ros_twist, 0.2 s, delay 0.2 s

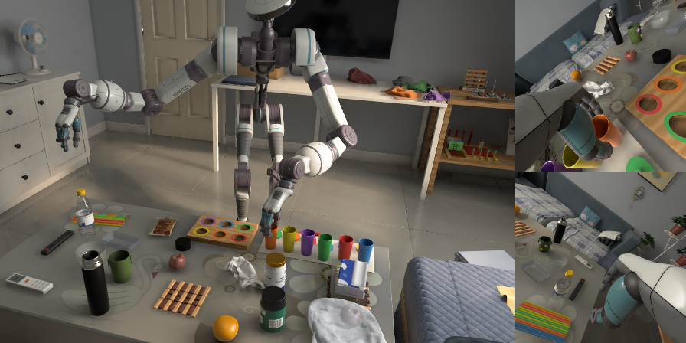R 520 -852 354, 7 -1 -100, 96 -25 7, 27, tips 21 25 153, 22 90 154, 9 54 93. L 781 -4 105, 0 0 -100, -84 54 0, 64, tips 22 -16 153, 30 -99 155, 6 -101 155. Camera 2145 -167 967, -91 7 -41, 6 100 3

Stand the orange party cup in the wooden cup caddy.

right_twist: {linear: {x: 0.000, y: 0.000, z: 0.000}, angular: {x: 0.00, y: 0.00, z: 0.00}}
right_gripper: {position: 0.027}
right_thumb: {thumb_x: 0.000, thumb_y: 0.000, thumb_z: 0.000}
right_index: {index_x: 0.000, index_y: 0.000, index_z: 0.000}
right_middle: {middle_x: 0.000, middle_y: 0.000, middle_z: 0.000}
left_twist: {linear: {x: 0.000, y: 0.000, z: -0.002}, angular: {x: 0.00, y: 0.00, z: 0.00}}
left_gripper: {position: 0.056}
left_thumb: {thumb_x: 0.000, thumb_y: -0.013, thumb_z: 0.000}
left_index: {index_x: 0.000, index_y: 0.019, index_z: 0.000}
left_middle: {middle_x: 0.000, middle_y: 0.017, middle_z: 0.000}
